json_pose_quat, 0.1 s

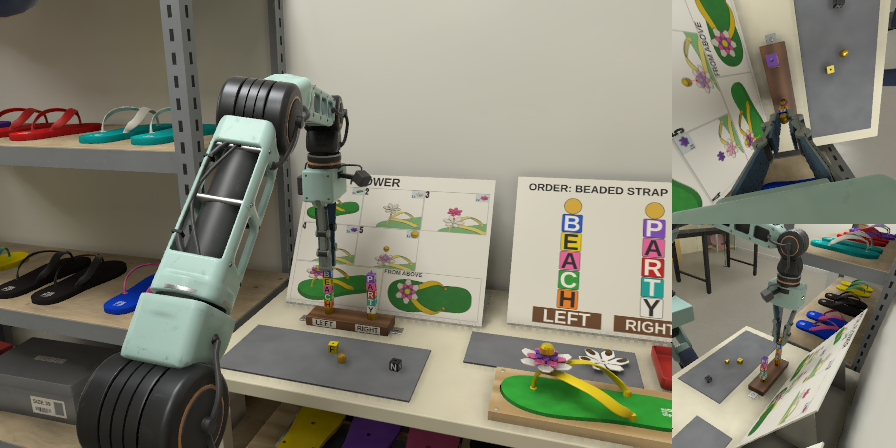R 614 142 133, 0 0 -100, -98 -21 0, 15. Base. Camera -305 -390 502, 84 47 -27, 48 -88 -3
{"arm": {"position": [0.614, 0.142, 0.133], "rotation": [0.001, -0.777, 0.629, 0.001], "gripper": 0.015}, "base": [0.000, 0.000, 0.000]}

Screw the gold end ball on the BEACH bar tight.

{"arm": {"position": [0.614, 0.141, 0.133], "rotation": [0.001, -0.649, 0.761, 0.001], "gripper": 0.025}}
